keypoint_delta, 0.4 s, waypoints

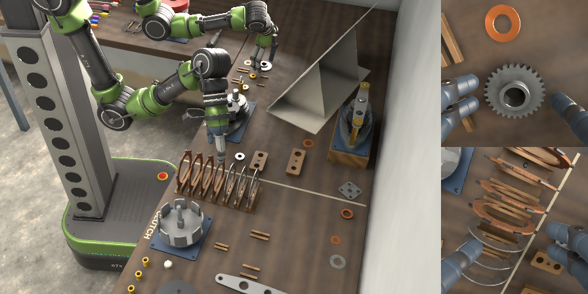R -17 881 837, 0 100 -1, -18 1 98, 61, tips 0 -40 145, 12 38 146, -12 38 146. L 154 1021 1411, -1 100 -2, 65 2 76, 67, tips 0 43 145, 12 -42 147, -12 -42 147. Base. Camera 1863, -1 72 69, 100 1 0

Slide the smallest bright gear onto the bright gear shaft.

R500500500501500495499500504t500500500m500501500 L500507500503499503497499496t500501500i500500500m500500500 B500500500
